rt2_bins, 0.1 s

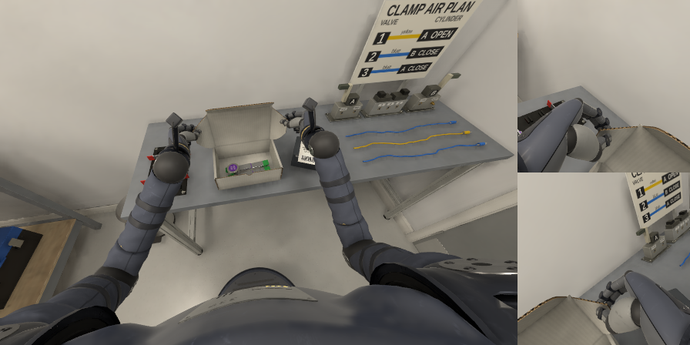R 610 -159 1045, 64 62 -46, 70 -72 1, 0, tips 16 43 122, 22 55 124, 5 55 124, -10 43 56, -22 42 51. L 591 139 1044, 72 -52 -46, -59 -81 0, 0, tips 17 -44 121, 24 -55 124, 9 -56 124, -10 -42 56, -22 -41 51. Camera 122 -9 1435, 58 -7 -81, -12 -99 0

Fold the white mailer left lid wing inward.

0 126 132 128 129 127 114 255 128 128 128 128 128 128 128 128 128 128 128 128 128 128 128 126 124 128 127 126 142 255 128 128 128 128 128 128 128 128 128 128 128 128 128 128 128
